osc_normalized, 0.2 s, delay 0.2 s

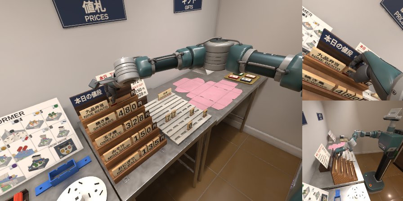R 692 114 210, 29 2 -96, 96 -3 29, 3, tips 16 37 124, 24 54 126, 7 55 125, -10 43 56, -22 42 51. Base. Camera 152 292 519, 68 -49 -54, -63 -77 -9

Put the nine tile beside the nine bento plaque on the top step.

[0.012, -0.005, -0.026, -0.002, -0.031, 0.000, 1.00, 0.000, 0.000, 0.000, 0.000, 0.000, 0.000, 0.000, 0.000, 0.000, 0.000, 0.000, 0.000, 0.000, 0.000, 0.000, 0.000, 0.000, 0.000]
